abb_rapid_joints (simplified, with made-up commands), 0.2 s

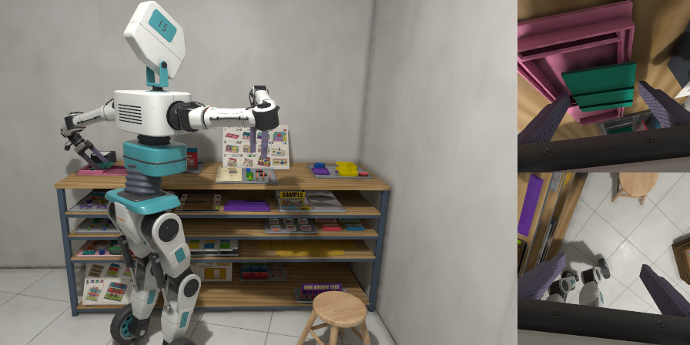R joints 102 76 -85 124 -78 102 -102, 348 -330 239, 0 0 -100, -48 -88 0, 128. L joints 123 121 -125 43 -60 90 56, 138 698 39, 51 -38 -77, 70 70 11, 118. Torso joints 383. Base. Camera -847 -1344 565, 74 62 -26, 65 -76 2
T_ROB_R: MoveAbsJ [102.1,76.3,-84.6,123.7,-78.0,102.4,-102.2], v10, fine, tool0;
T_ROB_R: g_MoveTo 128.0;
T_ROB_L: MoveAbsJ [122.8,120.5,-124.5,42.9,-60.2,89.7,56.0], v10, fine, tool0;
T_ROB_L: g_MoveTo 118.0;
Set_torso [383.1];
Set_base [0.0,0.0,0.0];

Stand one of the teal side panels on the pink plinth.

T_ROB_L: MoveAbsJ [123.4,120.4,-125.4,42.4,-60.3,89.5,55.6], v20, fine, tool0;
